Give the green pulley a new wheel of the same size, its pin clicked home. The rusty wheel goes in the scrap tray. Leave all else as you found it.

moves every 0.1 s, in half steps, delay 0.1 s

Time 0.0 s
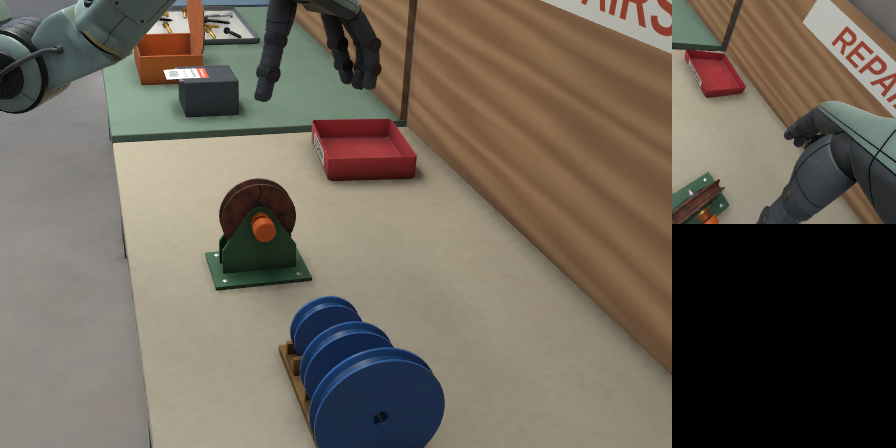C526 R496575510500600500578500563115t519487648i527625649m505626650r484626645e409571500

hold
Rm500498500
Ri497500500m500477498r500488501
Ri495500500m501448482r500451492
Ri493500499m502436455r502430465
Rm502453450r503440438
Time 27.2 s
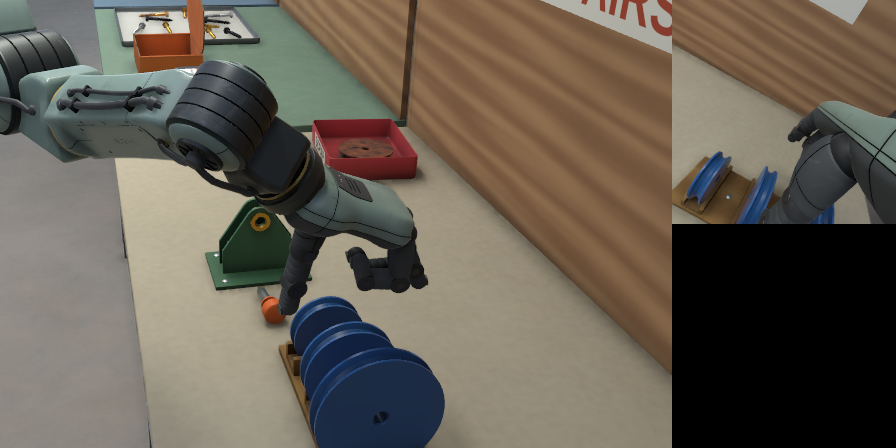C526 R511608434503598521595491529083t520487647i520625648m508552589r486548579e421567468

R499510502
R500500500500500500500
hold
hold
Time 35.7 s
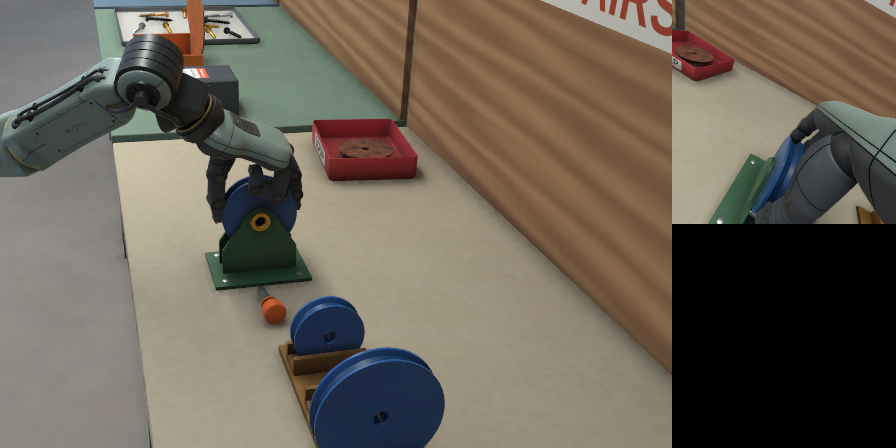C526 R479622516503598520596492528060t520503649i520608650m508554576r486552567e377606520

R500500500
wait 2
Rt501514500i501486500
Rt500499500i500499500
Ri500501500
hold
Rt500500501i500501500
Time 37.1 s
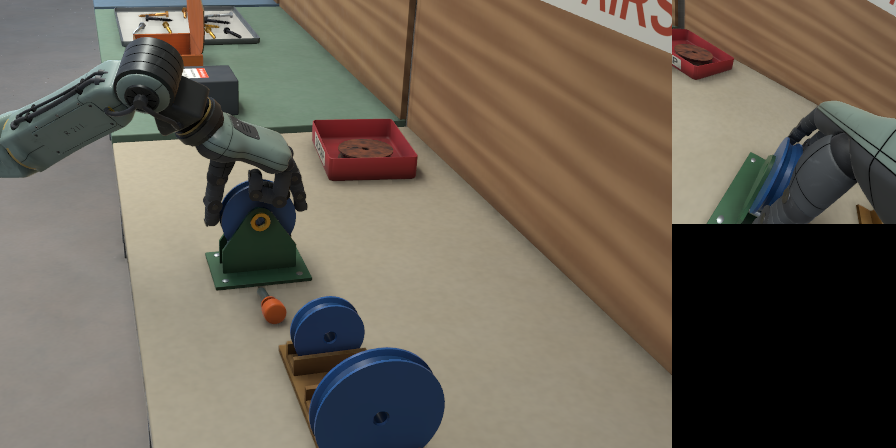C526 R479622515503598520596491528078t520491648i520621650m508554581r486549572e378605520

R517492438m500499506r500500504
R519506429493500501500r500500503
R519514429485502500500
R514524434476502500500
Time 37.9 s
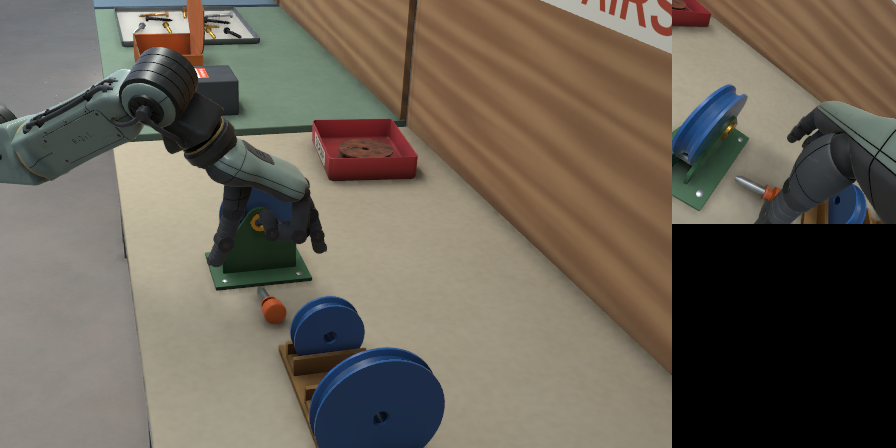C526 R485626488503600499596497529081t520488647i520623649m508552589r486548580e387603513

R503514473485500500500
R501508487492500499500
hold
hold
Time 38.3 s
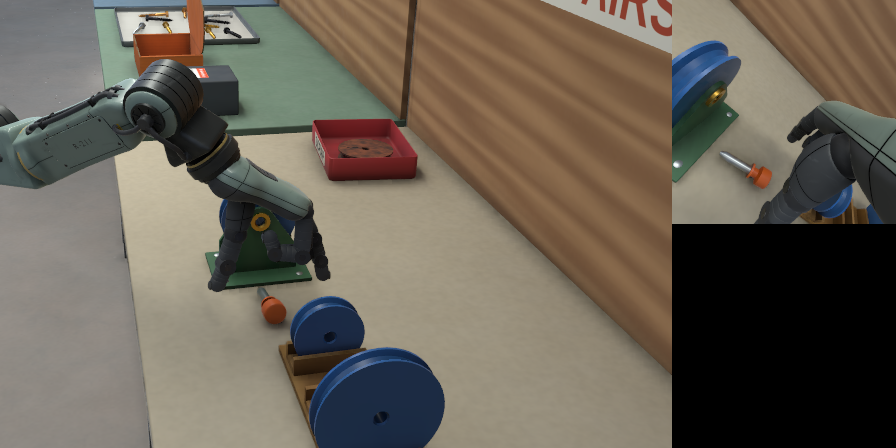C526 R487630481503599488596500529081t520488647i520623649m508552589r486548580e387603513

hold
hold
hold
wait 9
R503522499500496500500t499502501i499493501
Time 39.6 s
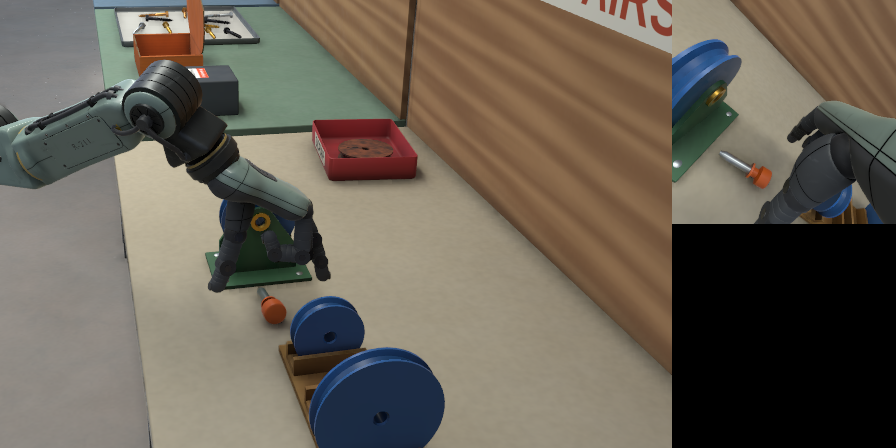C526 R487630481504599488596500528081t520488647i520623649m508552589r486548580e386603513

R506542501500494500500t499505501i499490501
R504544500500496500500t500508501i500488501
R502536501500496500500t500510500i500489500
R500530500i500489500
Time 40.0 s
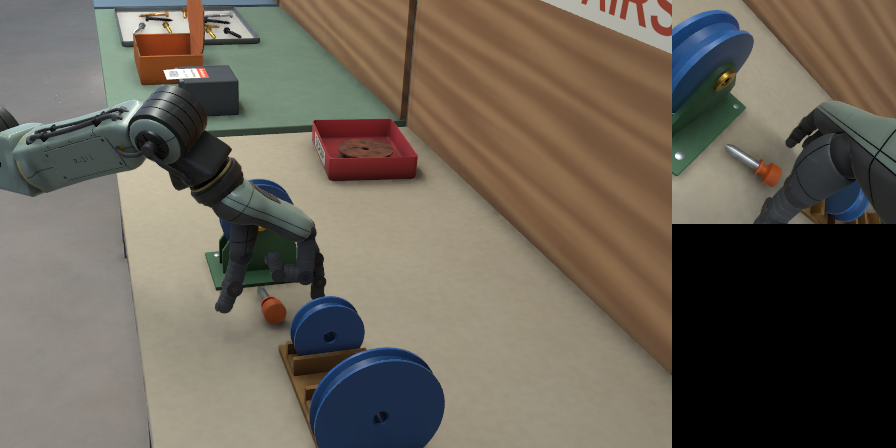C526 R487638481504599488595500532069t520494649i519612650m508552589r486548580e386603513

R500526500t500505499i500489500
R500514500t500504498i500490500
R500504500t500507500i500490501
Rt500510500i500489500
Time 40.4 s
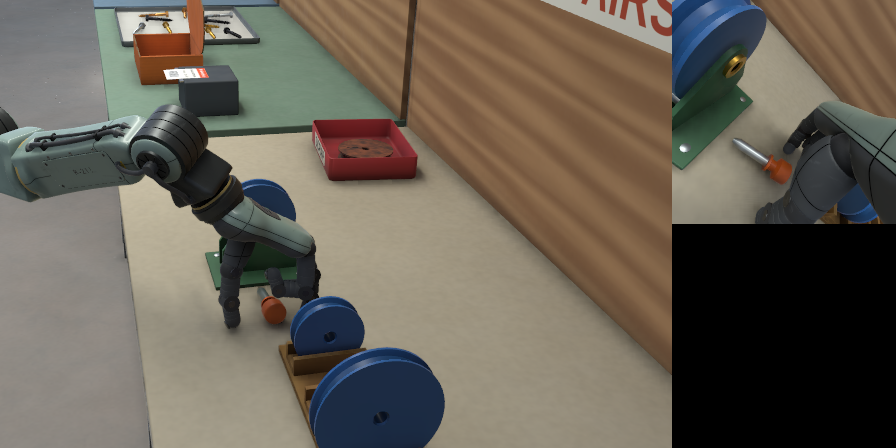C526 R487642481504599488595500532053t520504649i519598650m508552589r486548580e385604514

Rt500511500i500495500
Rt500511500i500495500
Rt500511500i500497500
Rt500505500i500499500
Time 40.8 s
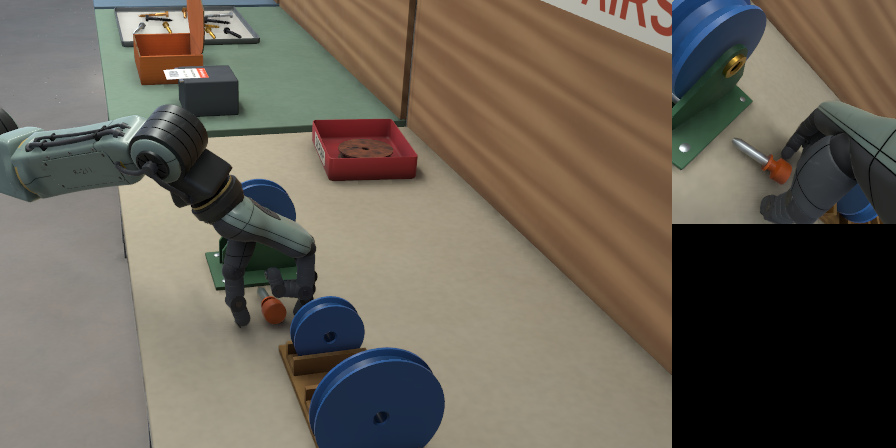C526 R487642481504599488595500532036t520516649i520590650m508552589r486548580e385604514

Rt500506500i501492499m500500499r500500499
Rt500499500i500499500m499500500r500500501
Rt500503500
Rt500505500i500499500m500500501r500500501
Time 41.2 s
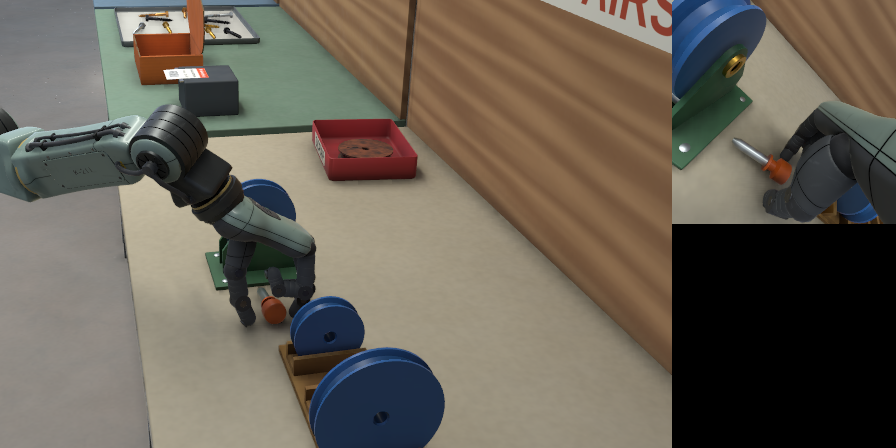C526 R487642481504599488595500532029t519521649i520585650m508552589r486548580e385604514

Rt500505500i500496500
Rt500505500
Rt500505500i500496500
Rt500505500i500495500
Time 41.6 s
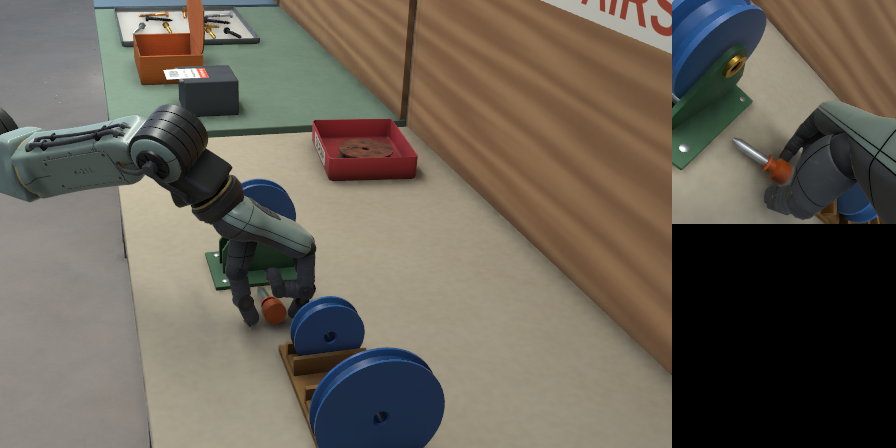C526 R488642481504599488595500532022t520527649i520583650m508552589r486548580e385604514

Rt500505500
Rt500505500i501495500
Rt500505500i501495500
Rt500505500
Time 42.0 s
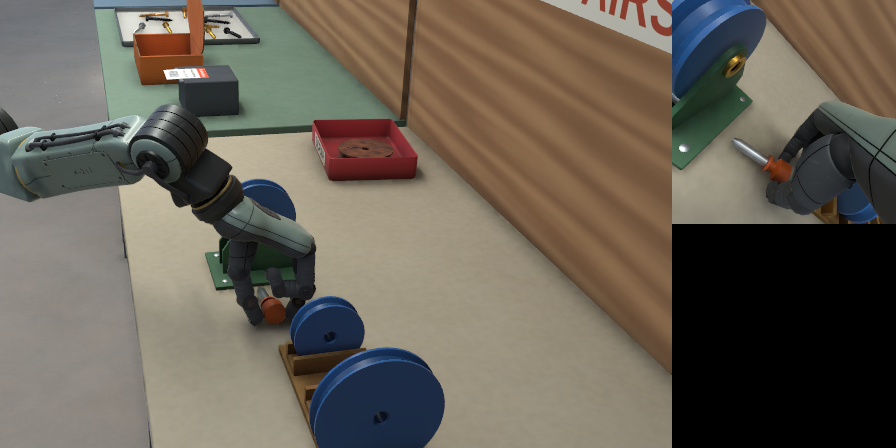C526 R488642481504599488595500532014t520533649i521578650m508552589r486548580e385604514

Rt500508498i500493498m500500499r500500499
Rt501517495i502483495m500500496r500500496
Rt502526491i504475490
Rt503525491m500500496r500500496
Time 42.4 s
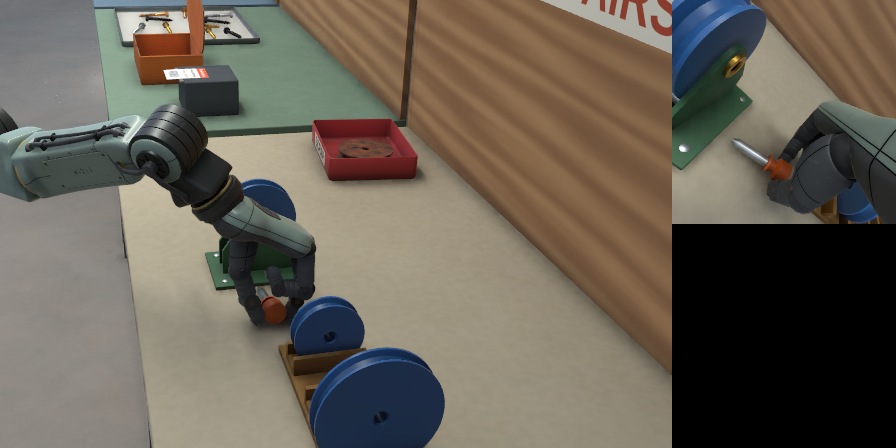C526 R488642481504599488595500532011t519535649i521576650m508552587r486548578e385604514

Rt503526491i505474490m500500496r500500496
R500490500m500500496
R500476500i504475491m500500496r500501497
R500464500m500500496r500501497
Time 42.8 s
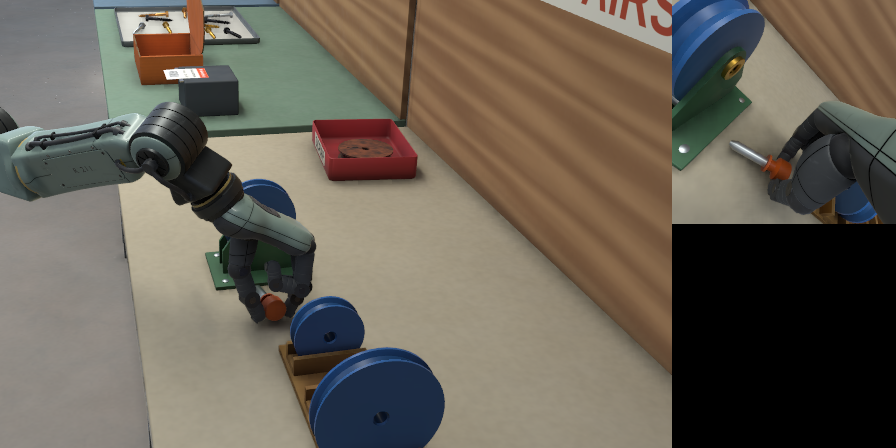C526 R488640481504599488595500532010t519535648i523576650m508553582r487548573e385604514

R499460502
R500458504502502501500m500500497r500501497
R500458509505502502500
R500462515511504505500m500501497r500501498
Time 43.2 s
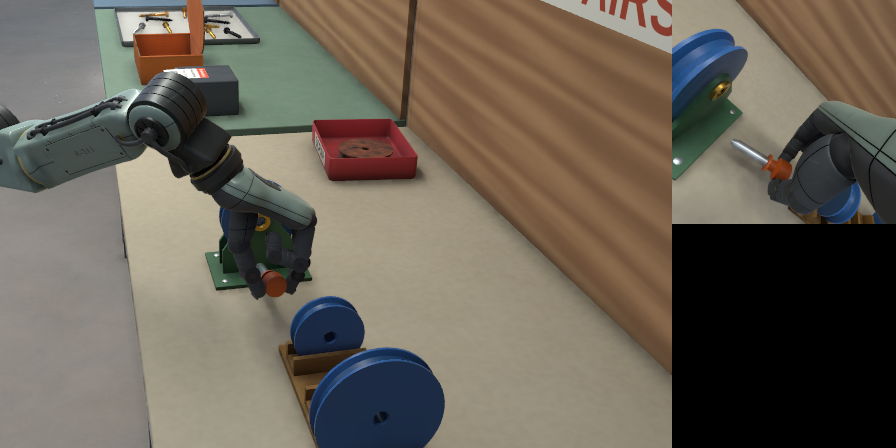C526 R487633481504599488595500532010t519535648i521576650m508553579r486549570e387603513

R501466522515506505500
R500476529515504505500t504526492r500502498
R496486533510502502500
R495494526
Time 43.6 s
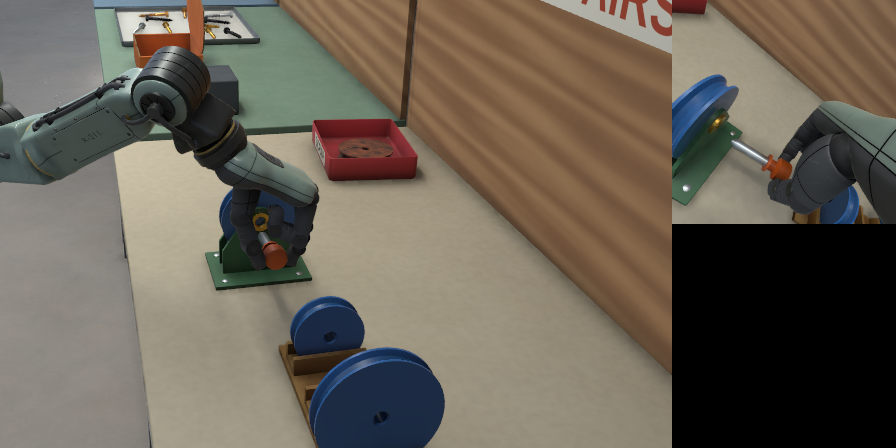C526 R487625487500600498596500529010t519535648i521576650m508554576r486551568e390602512

R497498512502500501500
hold
hold
hold
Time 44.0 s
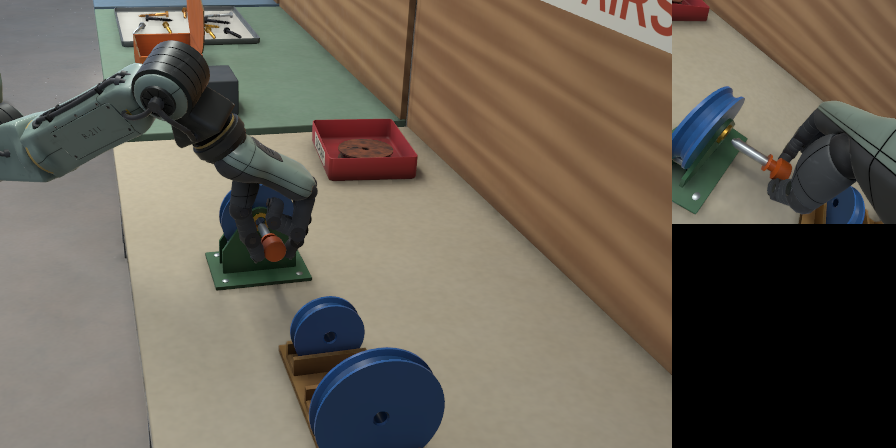C526 R487625490500600500596500528010t520535648i521576650m508554576r486552567e389602513

hold
R497500507502504501500
R494500513504506502500
R493498515
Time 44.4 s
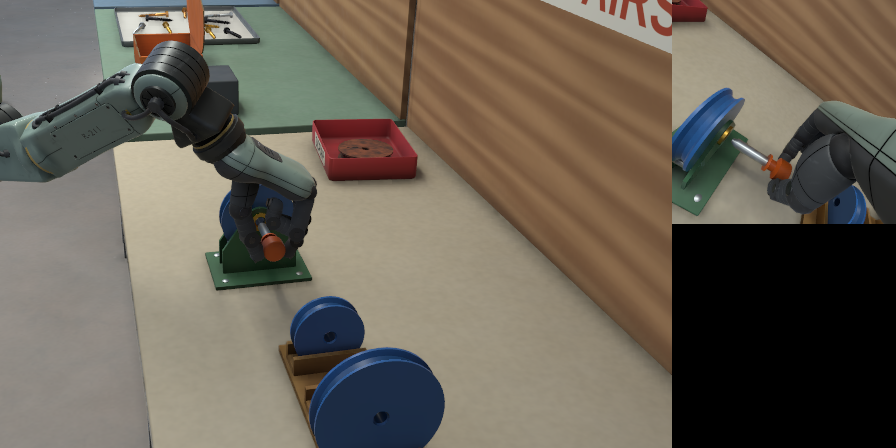C526 R486625491500600501596500526010t520535648i521576650m508554576r486552567e389603513

R495498515
R494500517
R494500517
R494500519
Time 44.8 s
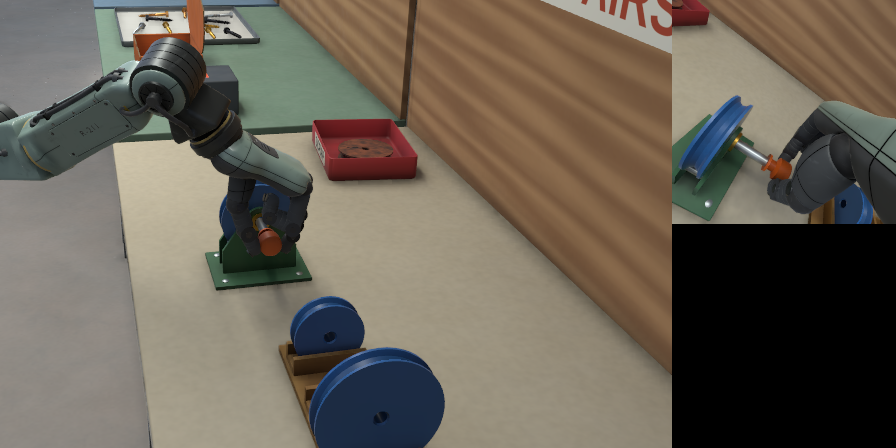C526 R485625494499600501597500526010t520535648i521576650m508554576r486552567e387603514

R493500521
R492500523
R492498523
R490500526
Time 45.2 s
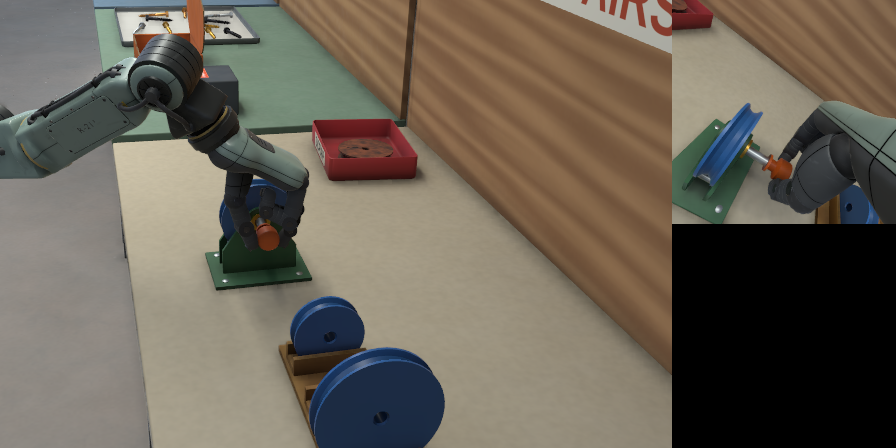C526 R484625498500600501597500525010t519536648i521577650m508554576r486552567e385604516

R489500530
R489498528
R490500533t505525491i505473490
R488500536
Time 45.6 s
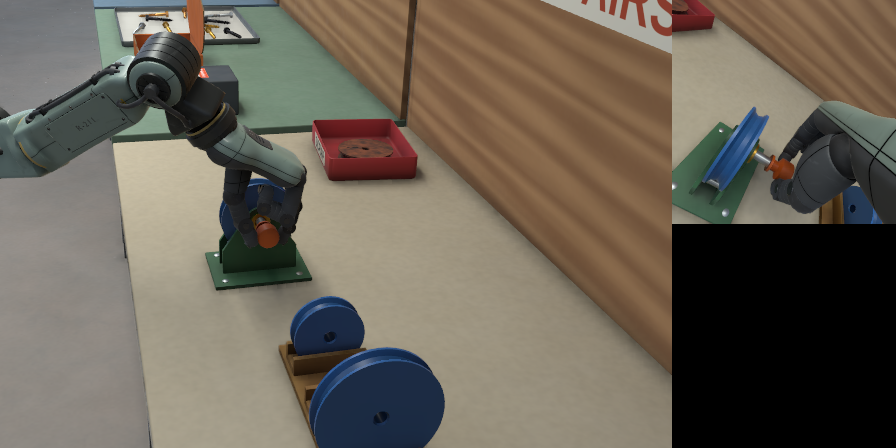C526 R483625501500600501597500524009t515537648i520578650m508554576r486552567e383604518

R486498540
R485498544
R485498544
hold
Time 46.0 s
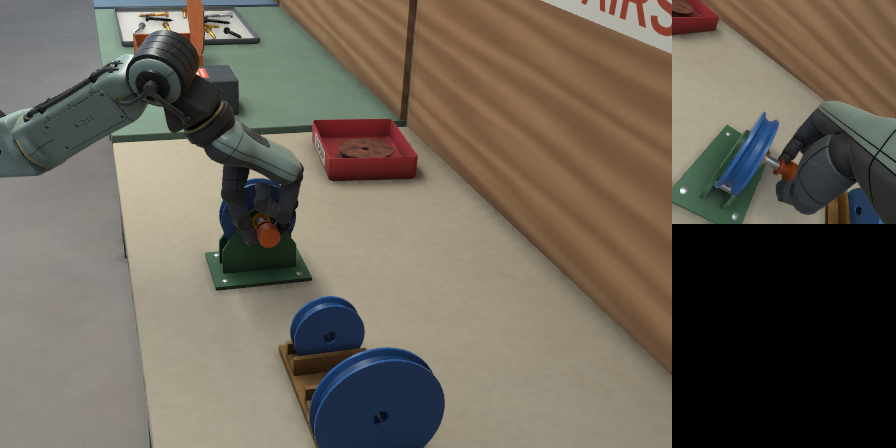C526 R482625504500600500597500524005t510539646i521574649m508554576r486552567e381605519

R493494525
hold
hold
R495494520
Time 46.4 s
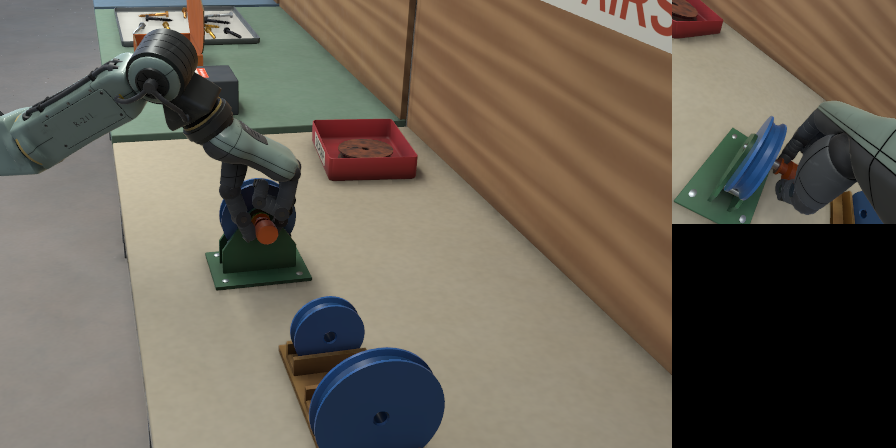C526 R481625506499600501597500525005t511540646i522573649m508554576r486552567e380605520

R494494524
R495494526
R494494528
R494494528
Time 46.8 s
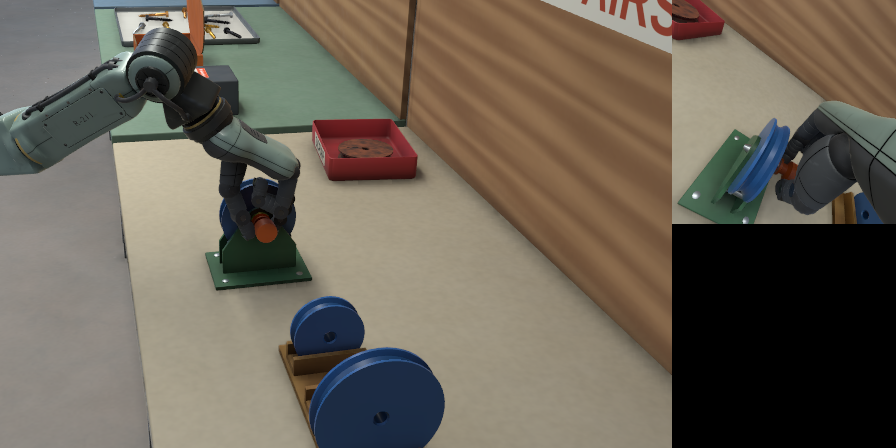C526 R481625508499600501597501525005t511540646i522573649m508554576r486552567e379605520

R494494528
hold
hold
R496494518
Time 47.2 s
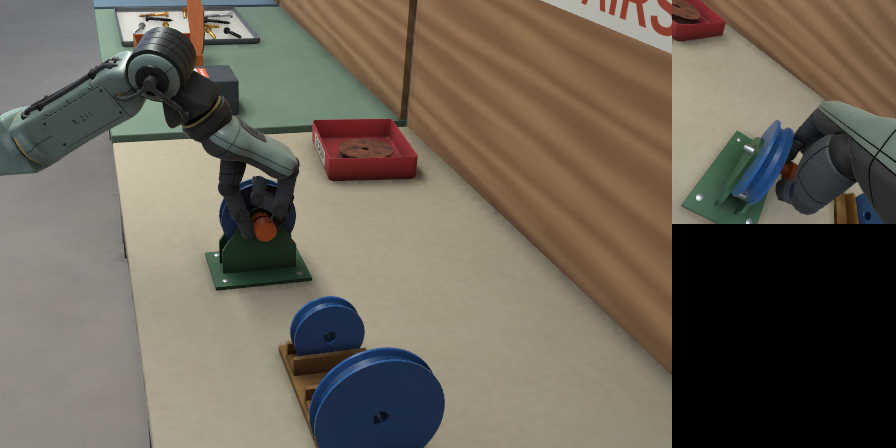C526 R480625509499600501597500524005t510540646i521573649m508554576r486552567e379605521

R499494513
R499494508
R500494504
R502494501
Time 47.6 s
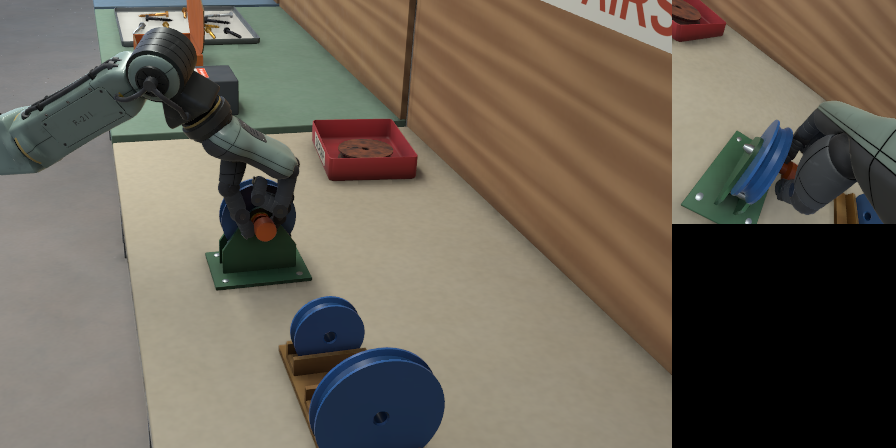C526 R480625509499600501597500525005t511540647i522573649m508554576r486552567e379605521

R503494497t510523493i503477491
R502494496
R502494496
hold
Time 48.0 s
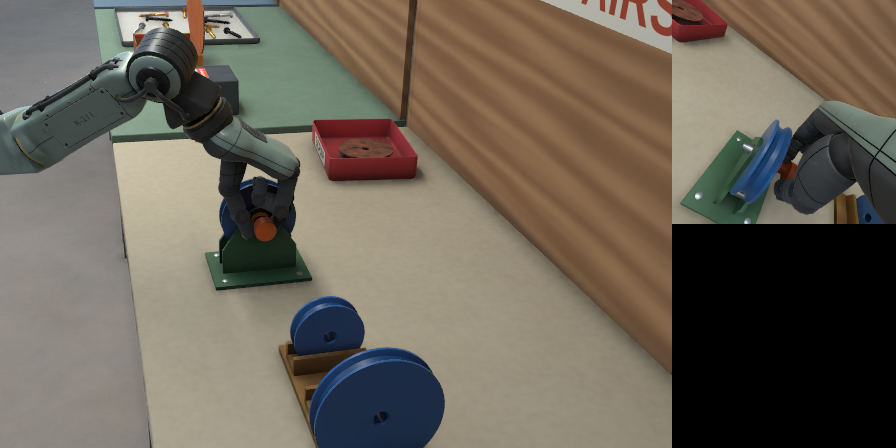C526 R480625508499600501597501526005t512539647i522573649m508554576r486552567e380605520

hold
R501496498t505512497i502488496
R500496500t499500500i500499500
Rt500499500i500501500
R502496501
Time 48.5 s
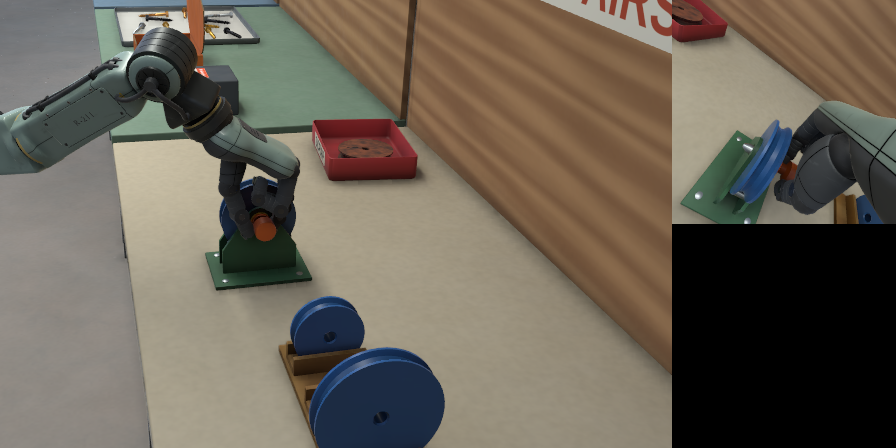C526 R480625508499600501597501526007t511538647i522574650m508554576r486552567e380605520

Rt501499500i500501500
hold
R501496503t501495500i499506500m500500501r500500501
R500492500t505490501i498512500m500499506r500498505
R502476496t506487501i497518500m500499507r500499506
R501462492t505488501i497520499m500500507r500499506
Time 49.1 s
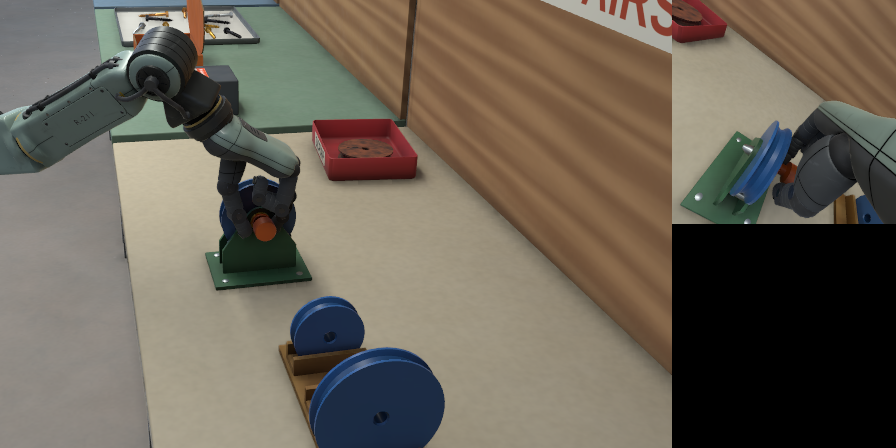C526 R481624509499600501597500526015t513532648i521579650m508553577r486551569e380605520

R504446486t503491501i499510500m499500507r500499506
R505436480i500502500m499500506r500499505
R507428475t501498500i501497501m500500505r500498505
R507430475
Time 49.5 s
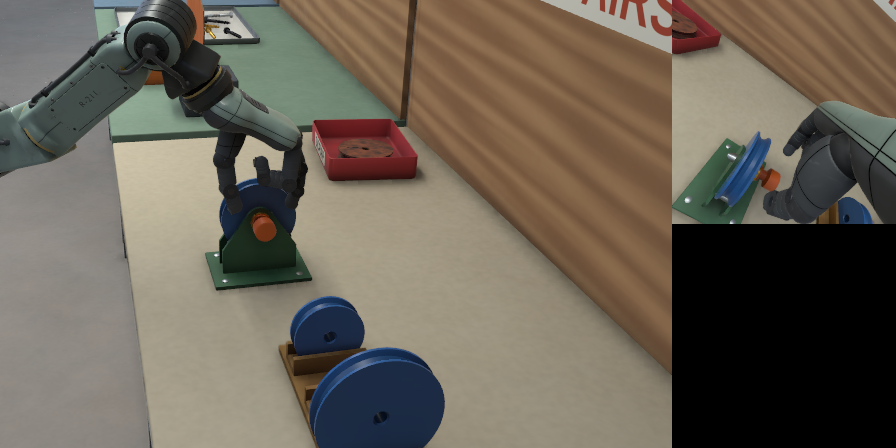C526 R481613506500600501597500526036t518519649i519596649m508552587r487550577e387604517

R507442479t501500500m500500501
R505460485
R501480492
hold
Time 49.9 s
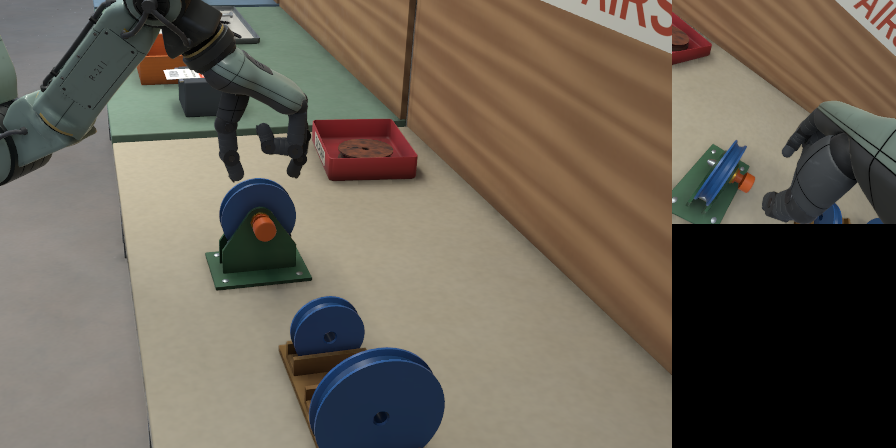C526 R483600501500600501597500526035t519519649i520593650m508553589r487548580e396600512

hold
hold
hold
hold
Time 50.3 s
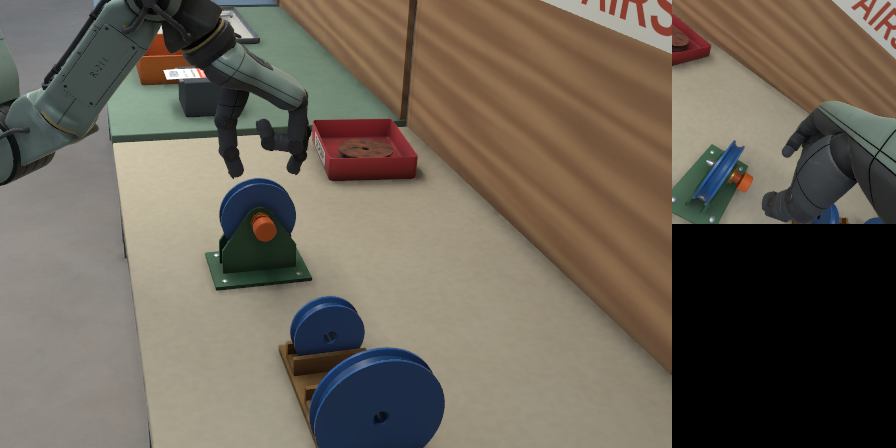C526 R483600501499600501597500526035t519519649i520593650m508553589r487548580e397600512

hold
hold
hold
hold
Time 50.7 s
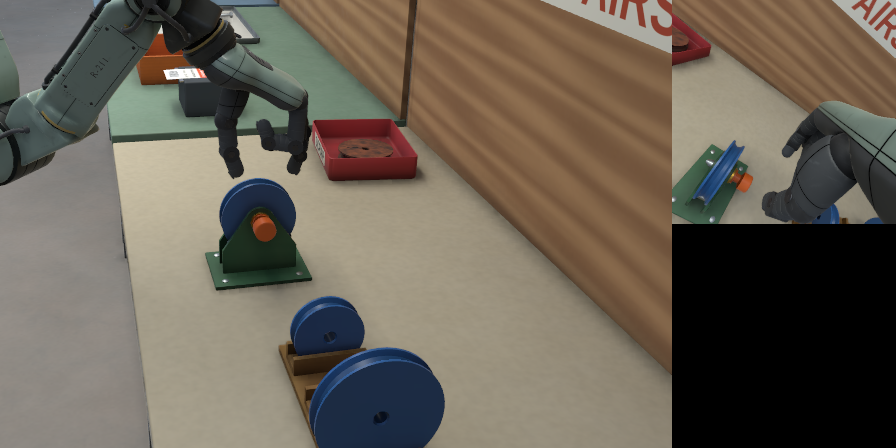C526 R483600501499600501597500526035t519519649i520593650m508553589r487548580e397600512

done
